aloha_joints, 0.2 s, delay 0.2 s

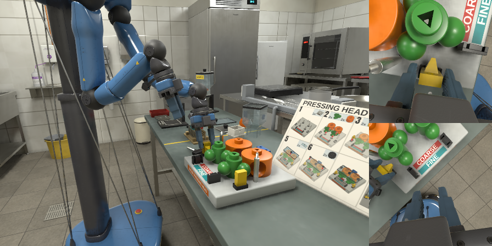R joints 22 -12 138 0 -107 -4, 374 -334 1032, 31 -13 -94, -31 -95 3, 26. L joints -44 31 54 9 -66 -31, 485 -228 873, 11 -32 -94, -96 -29 -2, 42. Torso joints 781. Base. Camera 371 -1056 1208, 3 96 -28, 100 -4 -3
[-0.776, 0.537, 0.934, 0.163, -1.159, -0.542, 0.45, 0.383, -0.202, 2.417, -0.001, -1.867, -0.076, 0.28, 0.781, 0.000, 0.000, 0.000]

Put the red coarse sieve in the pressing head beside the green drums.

[-0.739, 0.399, 1.280, 0.136, -1.379, -0.475, 0.45, 0.381, -0.202, 2.416, -0.001, -1.867, -0.075, 0.28, 0.781, 0.000, 0.000, 0.000]
